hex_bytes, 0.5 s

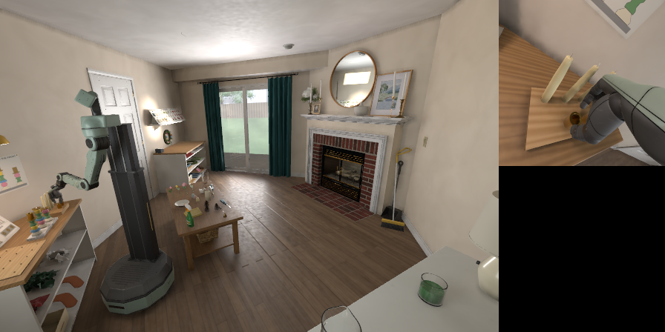R -1734 757 1676, 0 100 0, -98 0 18, 27, tips 19 24 148, 20 88 150, 8 52 90, -14 49 80. Base. Camera 853, -1 29 96, 100 4 0

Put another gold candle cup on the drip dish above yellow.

7FA7FC838800800800C45800800800800800800800800800800800800800800800
